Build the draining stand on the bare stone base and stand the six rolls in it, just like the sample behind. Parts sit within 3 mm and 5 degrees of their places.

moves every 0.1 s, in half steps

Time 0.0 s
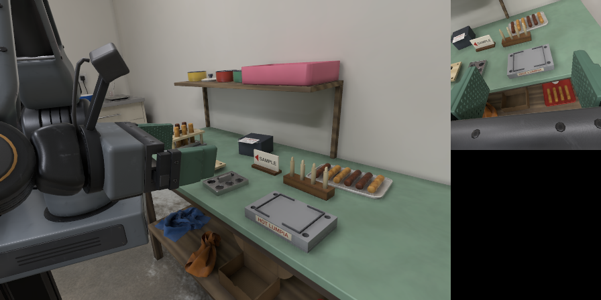C520 R488527328575517564563510423094e429455347

hold
B505500497
B518500489
B532499479
B538499474
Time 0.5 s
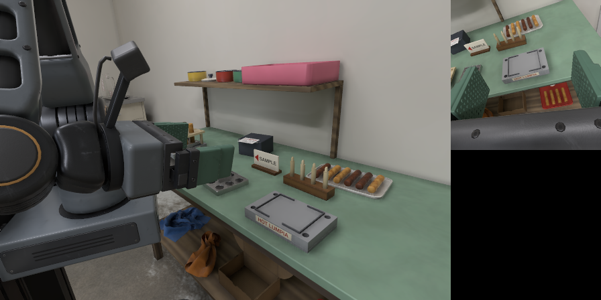C520 R495527328578517561560510421094e435455349

B532499479
B517500491
hold
hold
hold
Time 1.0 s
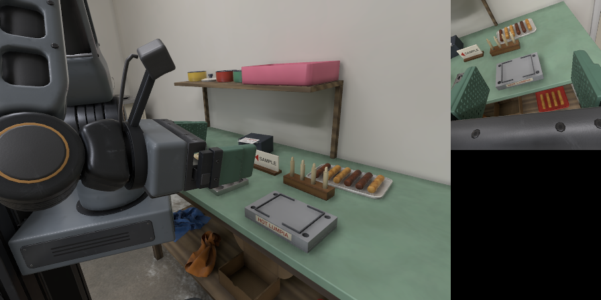C520 R500527327579517559558510419094e443455350

hold
hold
hold
R500506500e500506500
R500520500e500520500
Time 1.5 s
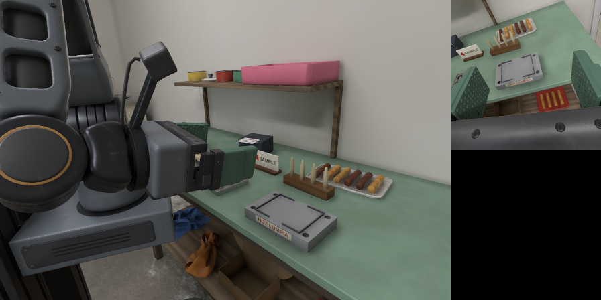C520 R500528327579517559558510419094e443455350

R500536500e500536500
R500546500e502544497
R500552500e503546492
R500550500e502544494
R500542500e500542500
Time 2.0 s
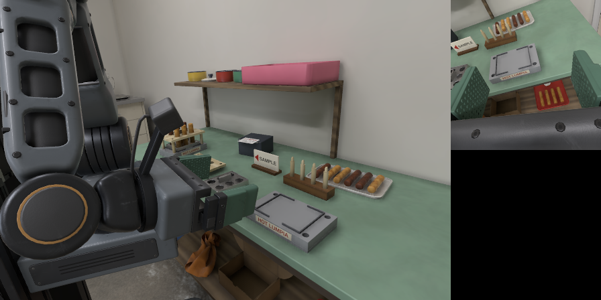C520 R500541327579516559558510419094e443466349

R500538500e499540502
R500538500e499540502
R500540500e500540500
R500538500e499540502
R500526500e495536511
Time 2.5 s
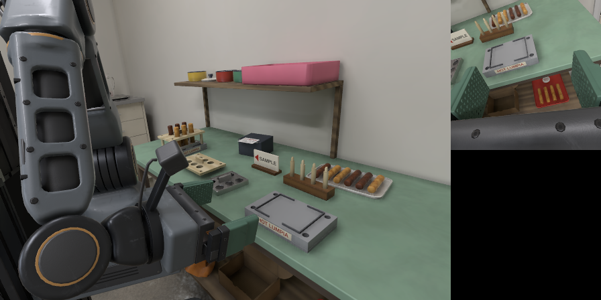C520 R500552327579516559558510419094e443477349

R500512500
hold
hold
hold
hold
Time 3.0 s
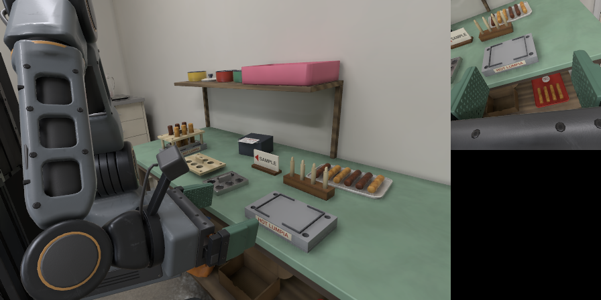C520 R500552327579517559558510419094e443480350

R503504528495488504472
R506508561490472508500
R509510592485460512500
R510514606484452514500
R510514614480448513500
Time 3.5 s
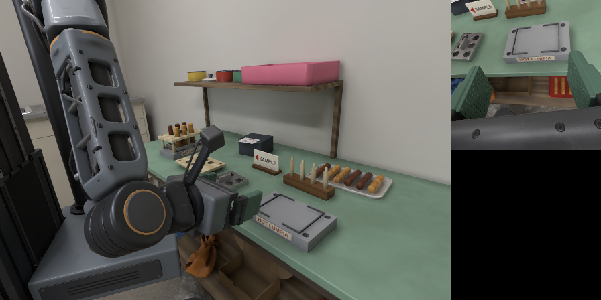C520 R503555348555531578580508441082e444478357

R509516615479446510500
R506516616477446509500
R505516618477446506500
R502516618476448504500
R498518620476450501500
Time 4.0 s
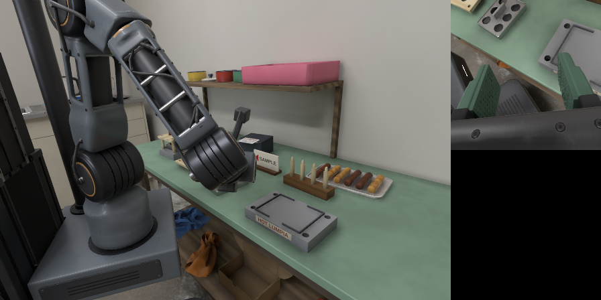C520 R504559380511552585599505484066e445476368

R494520620477454499500
R489522619477456499500
R486522620476458496500
R485522619478458493500
R484522616479460491500
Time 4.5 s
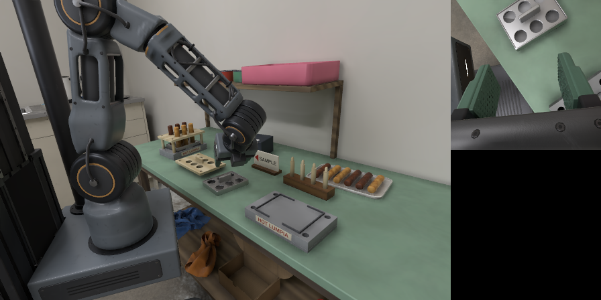C520 R501565413481569570597503524066e446476375

R484522616480460490500
R484522616482460491500
R485522612483464489500
R489518593488470490500
R491512568491478492500
